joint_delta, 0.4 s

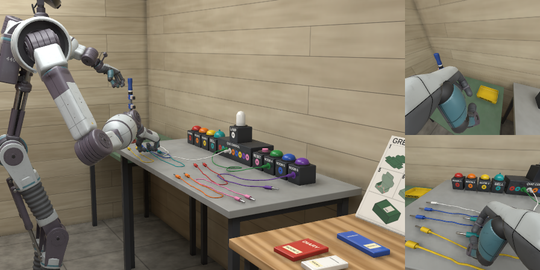R joints 28 34 -48 117 12 -61 75, 551 5 15, 3 48 -88, 99 -11 -3, 0, tips 25 43 133, 27 71 135, 8 54 86. L joints 30 104 -35 121 50 -35 103, 586 526 303, 31 -35 -88, -76 -65 -1, 10, tips 25 -36 133, 26 -80 136, 8 -54 93. Torso joints 539. Base. Camera -348 -2400 553, 44 88 -17, 89 -45 -1

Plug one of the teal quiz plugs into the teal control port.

R520505516558514440499500t500505498i501496498m501500495 L499499500500500499500500t500500500i500500500m500500500 B500500500
